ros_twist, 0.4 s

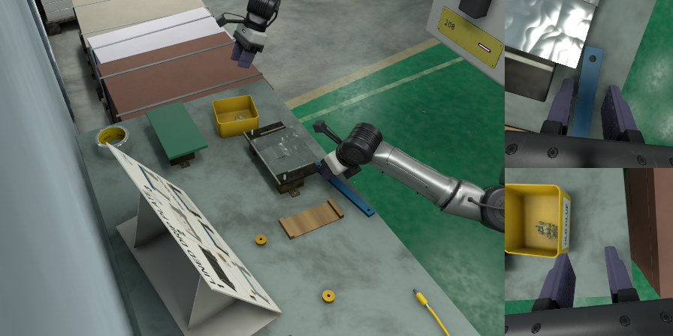R 555 -374 1001, 46 9 -88, 3 -100 -8, 36. L 488 46 897, 8 -46 -89, -98 -18 0, 34. Base. Camera 1030 737 1806, -29 -63 -72, -90 43 -1

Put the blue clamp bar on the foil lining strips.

right_twist: {linear: {x: 0.000, y: 0.000, z: 0.000}, angular: {x: 0.00, y: 0.00, z: 0.00}}
right_gripper: {position: 0.036}
left_twist: {linear: {x: 0.003, y: -0.004, z: -0.033}, angular: {x: 0.00, y: 0.00, z: 0.00}}
left_gripper: {position: 0.034}
cmd_vel: {linear: {x: 0.000, y: 0.000}, angular: {z: 0.000}}
